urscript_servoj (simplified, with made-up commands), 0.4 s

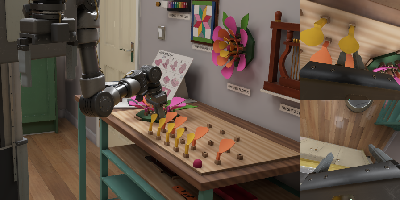R joints 124 36 -118 108 -75 24 159, 505 -278 1260, 0 0 -100, 0 100 0, 110. L joints 8 -2 86 111 -12 -95 -13, 177 629 914, 13 25 -96, -89 46 0, 21. Torso joints 927. Base. Camera 1203 -893 1432, -57 79 -23, 81 59 2
right: servoj([2.1647, 0.6212, -2.0543, 1.8888, -1.3113, 0.4138, 2.7761])
right: rq_move(0)
left: servoj([0.1349, -0.0326, 1.5028, 1.9419, -0.2130, -1.6640, -0.2195])
left: rq_move(205)
set_torso([0.927])
set_base([0.000, 0.000, 0.0000])

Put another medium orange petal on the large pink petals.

left: servoj([0.1352, -0.0278, 1.5043, 1.9298, -0.2141, -1.6632, -0.2252])
